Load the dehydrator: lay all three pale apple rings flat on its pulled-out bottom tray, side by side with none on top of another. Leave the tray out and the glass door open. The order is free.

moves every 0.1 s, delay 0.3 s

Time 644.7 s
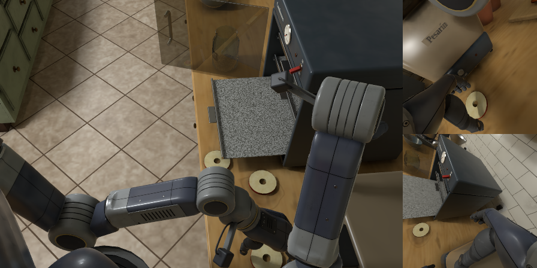C551 R556629348500600500565500576096t515488623i521606624m504606625r487607622l472604602e537644289 L532692324502600500402502517083t515502625i521405625m504404625r488403622l472403606e435670332

L498504499500501500500
L499505500
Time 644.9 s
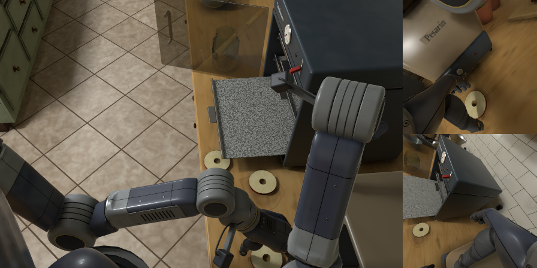C551 R556629349500600500565500576096t515488623i521606624m504606625r487607622l472604602e537644289 L533693325502600500401502517083t515502625i521405625m504404625r488403622l472403606e434671332

L499505500
L499504500
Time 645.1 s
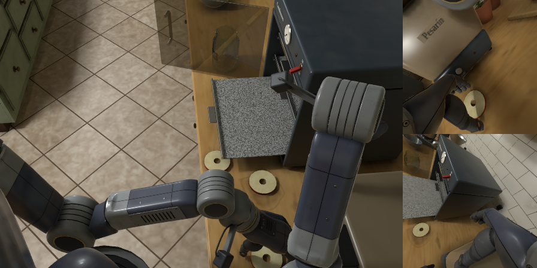C551 R556629348500600500565500576096t515488623i521606624m504606625r487607622l472604602e537644289 L532694324502600500402502517083t515502625i521405625m504404625r488403622l472403606e434671332

L498503500
L499499500
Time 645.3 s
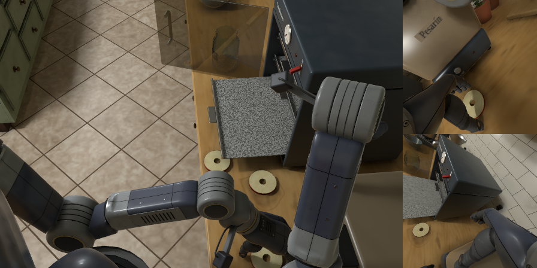C551 R556629348500600500565500576096t515488623i521606624m504606625r487607622l472604602e537644289 L532695324501600500402501518083t515502625i521405625m504404625r488403622l472403606e434671332

L498499500t500499500
hold
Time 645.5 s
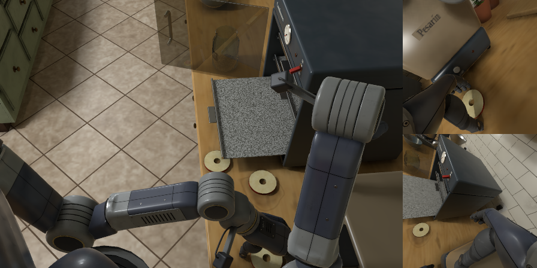C551 R556629349500600500565500576096t515488623i521606624m504606625r487607622l472604602e537644289 L533696324502600500402502518083t515503624i521405625m504404625r488403622l472403606e433671332

hold
hold
